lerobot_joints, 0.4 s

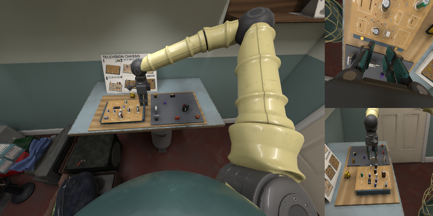R joints 122 40 51 112 -73 -65 -9, 688 -163 109, 0 1 -100, 94 -35 0, 32. Torso joints 579. Camera 124 -35 628, 63 -29 -72, -42 -91 0
{"j1.pos": 121.8, "j2.pos": 39.7, "j3.pos": 50.8, "j4.pos": 112.1, "j5.pos": -72.6, "j6.pos": -65.4, "j7.pos": -9.5, "grip.pos": 29, "t1.pos": 578.7}

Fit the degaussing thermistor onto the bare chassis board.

{"j1.pos": 122.8, "j2.pos": 48.0, "j3.pos": 47.3, "j4.pos": 111.6, "j5.pos": -75.1, "j6.pos": -66.9, "j7.pos": -17.2, "grip.pos": 29, "t1.pos": 578.1}
